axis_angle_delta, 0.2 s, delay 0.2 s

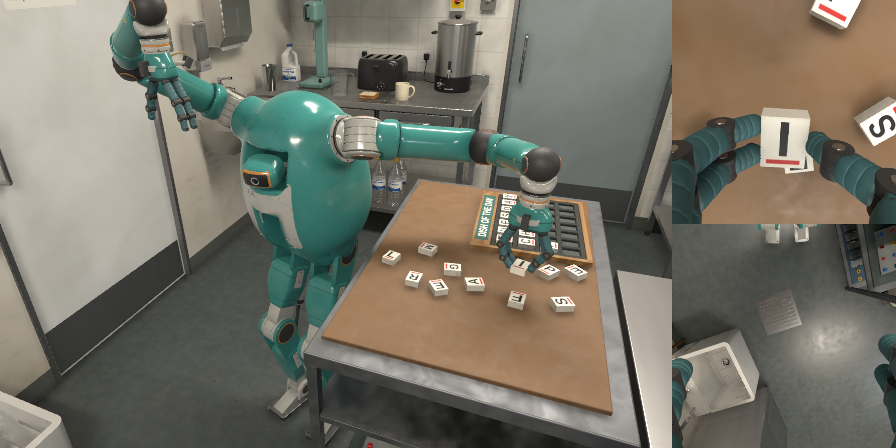R 370 -40 387, 0 0 -100, 0 100 0, 126, tips 0 -75 146, 12 74 147, -12 74 147. L 15 698 88, 2 0 -100, -1 100 0, 28, tips 0 23 145, 12 -22 146, -12 -23 146. Base. Camera 979 947 679, -68 -56 -47, -62 78 -2

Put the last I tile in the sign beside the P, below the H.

right position: 0.0 0.0 0.0
left position: -10.4 -0.5 -0.1; rotation: -0.02 0.01 1.00 44.5; gripper: 1.3; thumb: 0.0 -0.6 -0.2; index: 0.0 0.5 -0.1; middle: 0.0 0.5 -0.1
base: 0.0 0.0 0.0
